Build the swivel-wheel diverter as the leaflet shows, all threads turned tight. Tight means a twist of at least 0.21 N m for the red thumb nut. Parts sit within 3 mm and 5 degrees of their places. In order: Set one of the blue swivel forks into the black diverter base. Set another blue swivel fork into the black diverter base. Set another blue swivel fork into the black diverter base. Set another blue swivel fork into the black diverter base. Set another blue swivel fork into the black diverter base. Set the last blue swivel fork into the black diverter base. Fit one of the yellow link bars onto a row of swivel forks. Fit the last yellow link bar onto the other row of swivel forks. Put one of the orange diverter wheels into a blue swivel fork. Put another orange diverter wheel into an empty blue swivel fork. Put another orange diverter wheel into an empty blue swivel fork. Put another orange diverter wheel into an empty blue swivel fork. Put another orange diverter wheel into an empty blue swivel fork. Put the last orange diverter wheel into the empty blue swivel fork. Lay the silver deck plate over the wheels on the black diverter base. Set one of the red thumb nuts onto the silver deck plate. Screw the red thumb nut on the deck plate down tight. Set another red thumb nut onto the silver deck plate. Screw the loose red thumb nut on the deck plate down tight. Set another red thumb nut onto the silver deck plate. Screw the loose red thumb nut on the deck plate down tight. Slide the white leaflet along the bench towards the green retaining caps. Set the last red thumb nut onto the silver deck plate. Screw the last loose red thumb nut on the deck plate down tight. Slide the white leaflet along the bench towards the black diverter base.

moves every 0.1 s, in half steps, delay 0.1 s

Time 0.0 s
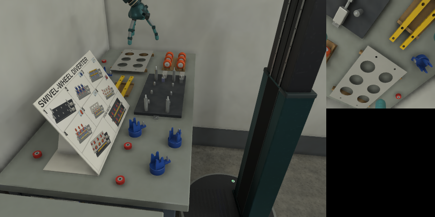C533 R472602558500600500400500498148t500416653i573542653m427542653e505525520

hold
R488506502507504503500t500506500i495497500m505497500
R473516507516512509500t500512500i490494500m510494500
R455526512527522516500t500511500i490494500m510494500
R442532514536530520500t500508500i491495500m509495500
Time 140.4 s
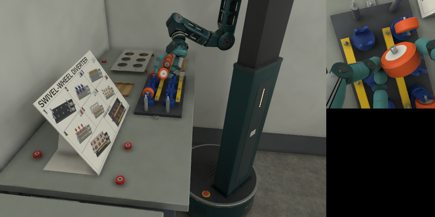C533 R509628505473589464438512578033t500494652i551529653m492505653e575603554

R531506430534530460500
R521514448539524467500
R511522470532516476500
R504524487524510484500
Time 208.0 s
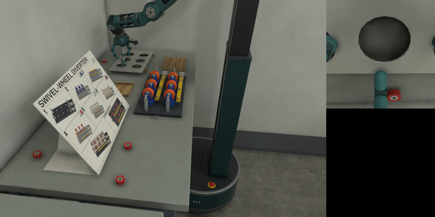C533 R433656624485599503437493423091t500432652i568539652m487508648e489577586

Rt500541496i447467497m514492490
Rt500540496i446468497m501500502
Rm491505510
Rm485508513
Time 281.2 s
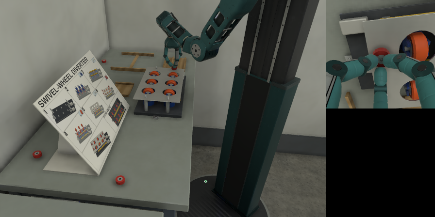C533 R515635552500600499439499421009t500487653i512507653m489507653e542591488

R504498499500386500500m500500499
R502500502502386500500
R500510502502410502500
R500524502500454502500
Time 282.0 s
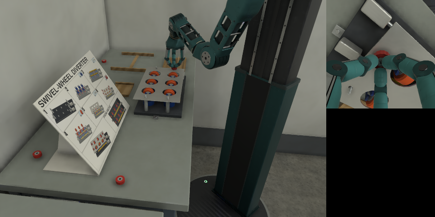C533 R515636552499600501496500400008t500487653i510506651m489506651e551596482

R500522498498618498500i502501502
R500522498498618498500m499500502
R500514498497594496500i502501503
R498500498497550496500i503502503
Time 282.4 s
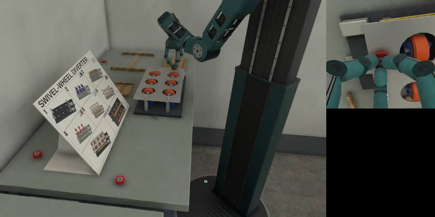C533 R516635552498600501424499434007t500487653i510506651m490506652e543591488

R498494498497492496500m498501502
R498494498500434498500m498501502
R501496496500400500500m499500500
R505498495500388500500
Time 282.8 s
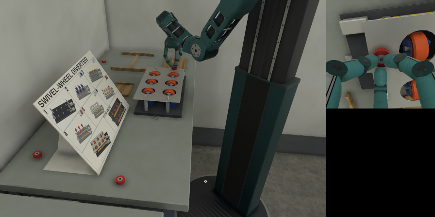C533 R515635552500600499439499421010t500487653i512507654m488507654e542591488

R504498499502386500500i500500499m501500499
R502500502502384502500i499499499
R501508504502410502500
R500522502500456500500
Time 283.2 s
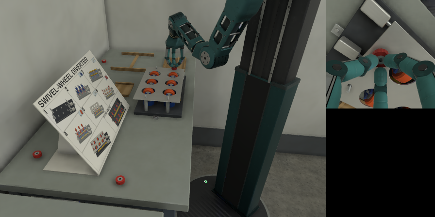C533 R515635552500600500515500401010t500487653i512507653m489506653e551596482

R500526498500512500500
R502526498498568500500
R500524498496604499500
R500524498495616497500
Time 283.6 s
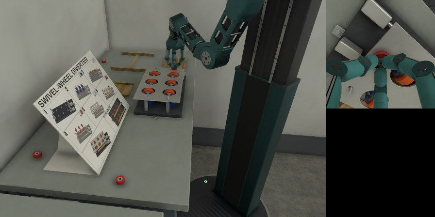C533 R515635552498600501496501400008t500487653i510506651m489506652e551596481

R498524498498618498500
R498524498500618498500i502501502
R498514498499594496500m499501502
R498500498497550496500
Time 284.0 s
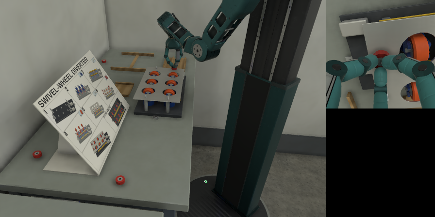C533 R516636552498600501424499434007t500487653i509505651m490506651e543591488

R498494498498492498500t500501499i503502502m498501502
R500494498500434498500i504502502
R501496496500398500500i502501501
R505496495500388500500i501500500
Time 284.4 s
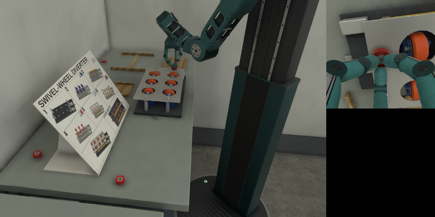C533 R515635552500600499439499421010t500488652i512507653m489507653e542591488

R504498499502386500500i499499499m500500499
R502500502502386500500t500499501
R501510504502410500500
R500524502500456502500
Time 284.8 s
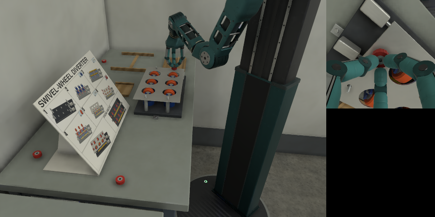C533 R515635552500600500515500401009t500487652i512507653m489507652e551596482

R500526498500512500500
R502524498498568500500m500500501
R500524498496604499500
R498522498498616498500i501501502
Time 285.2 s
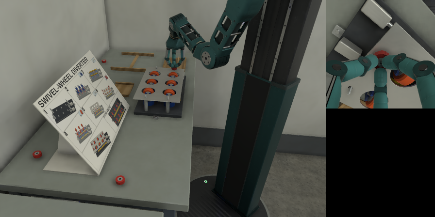C533 R515636552499600501496501400008t500487653i510506651m489506651e551596481

R498522498498618498500
R498522498498620498500m499501502
R500522498497594496500t500501500i502501503
R498522498499550496500i503502503m498501503
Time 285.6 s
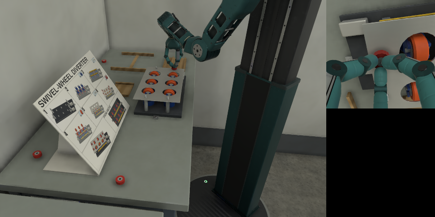C533 R516636552498600501424499435007t500487653i509505651m490506651e543591488

hold
Ri504502503
Rt500500499m496502502
R500514498t500495499i509505503m491505503
R500500498t500488499i516509503m484509502
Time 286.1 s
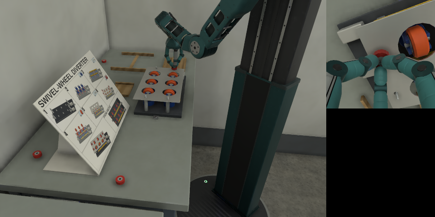C533 R515636552499600501417500444006t500487653i509505651m491505652e540589491

R500492498498482498500t500486500i522512503m479512502
R500492498500450498500t500491501i520512502
R502496498500426500500i506503499m496502499
R504498497500416500500i497498498m503498499
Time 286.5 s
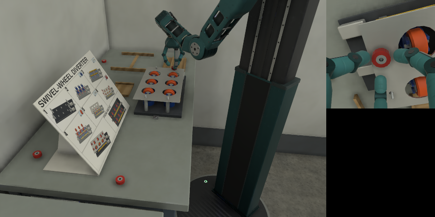C533 R515635552500600500427500431043t500474652i528516654m473516653e542591489

R502498500502414500500i494496499
R500500500502414500500m503498500
R500502500500414500500
R500502500500414500500
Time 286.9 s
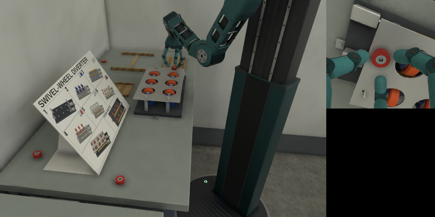C533 R515634552500600500481500402039t500473653i525514653m476514653e548595483

R502506502500434500500
R502516500500468502500
R502522498
R502518500500500500500
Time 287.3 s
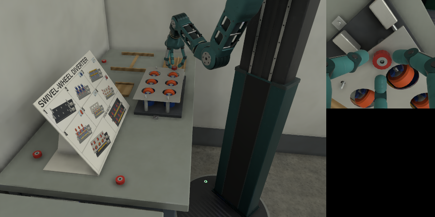C533 R515636552500600500526500403038t500473653i524514653m477513653e552597481

R500510502
R500504500
hold
hold
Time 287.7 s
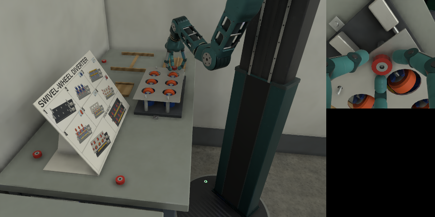C533 R515638552500600500526500403038t500473653i524514653m477513653e553597480

hold
Rt500507500i495497500m505497500
Rt500512500i490494500m510494500
Rt500505498i494496498m506496498
Rt500514493i481489490m519489490
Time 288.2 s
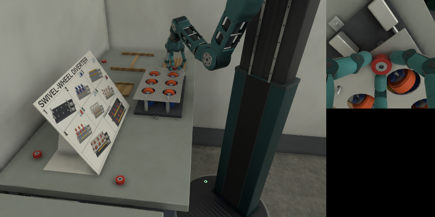C533 R515638552500600500526500403027t500479653i520511653m481511653e553597480

Rt500525485i468482477m531482477
Rt500531480i462478468m538478468
R500498500500520500500t500530481
R502498500500560500500m536479470
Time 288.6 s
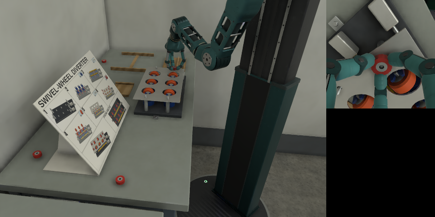C533 R515639552500600500526500403020t500483651i517510652m484509651e553597480

R502498500500588500500
R502498498500598500500
R502498498500600500500
R502498498500600500500
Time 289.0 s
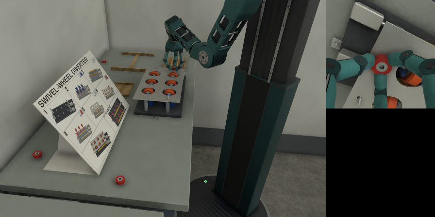C533 R515639552500600500473499404020t500483651i517510652m485509651e548595483

R502496498500588498500
R500496498500566498500
R500496498500540500500
R500496498500518500500
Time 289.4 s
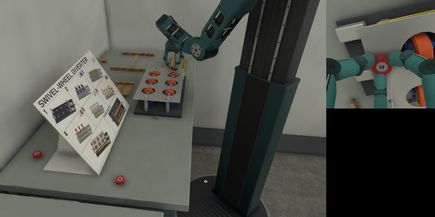C533 R516639552500600500422500437020t500483651i517510652m485509651e541590489

hold
hold
R499496496500508500500
R499496494500518500500
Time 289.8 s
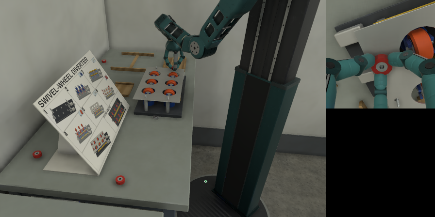C533 R516639552500600500417500444020t500483651i517510652m485509651e541589490

R499496494500528500500
R499496494500532500500
R499496494500524500500
Rt500529482i462477468m536480470
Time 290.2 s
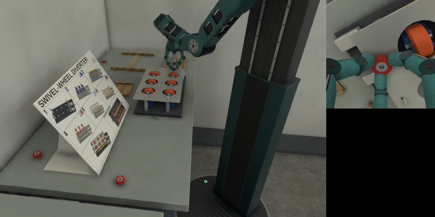C533 R516639552500600500409500458020t500482651i517510652m485509651e539588492

hold
hold
R499496494500500502500t500515492i478487487m520489488
R499496492500496502500t500501500i499500500m501500500
